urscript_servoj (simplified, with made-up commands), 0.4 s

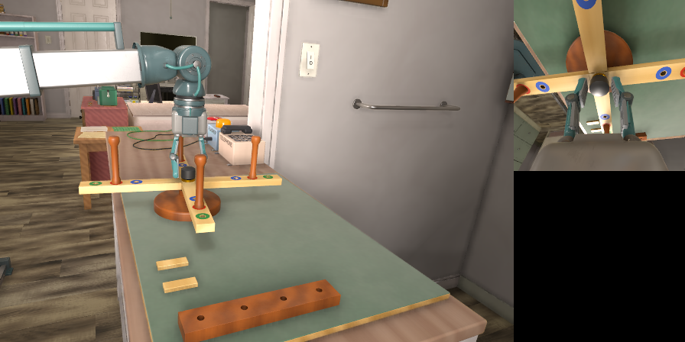R joints -4 95 148 148 0 -96 105, 800 56 100, 0 0 -100, 98 -19 0, 40. Torso joints 616. Camera 623 -685 353, 40 86 -31, 91 -40 7
servoj([-0.0753, 1.6662, 0.148, 0.148, -0.0019, -1.6697, 1.8324])
rq_move(148)
set_torso([0.616])

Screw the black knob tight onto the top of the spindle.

servoj([-0.0759, 1.6662, 0.148, 0.148, -0.0037, -1.6659, 0.7481])
